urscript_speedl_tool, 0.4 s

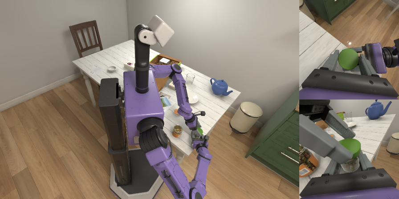R 369 941 621, 5 28 96, 100 -1 -5, 53. L 371 889 616, 60 79 -16, -25 0 -97, 62. Base. Camera 966, 3 70 71, 100 -4 0

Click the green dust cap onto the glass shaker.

speedl(in_tool([0.000, 0.000, 0.000, 0.00, 0.00, 0.00]), a=5) # right
rq_move(142) # right
speedl(in_tool([-0.004, 0.000, 0.005, -0.01, 0.00, -0.01]), a=5) # left
rq_move(120) # left
set_base([0.000, 0.000, 0.000])
